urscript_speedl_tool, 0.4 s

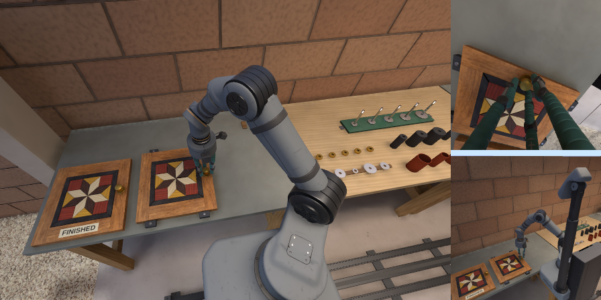R -81 715 453, 0 100 -1, 97 -1 -24, 35. Base. Head -10 52. Camera 769, 0 79 62, 100 0 0

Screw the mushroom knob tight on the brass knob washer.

speedl(in_tool([0.000, -0.002, 0.000, -0.01, 0.01, -1.20]), a=5)
rq_move(216)
set_base([0.000, 0.000, 0.000])
set_head([0.00, 0.00])
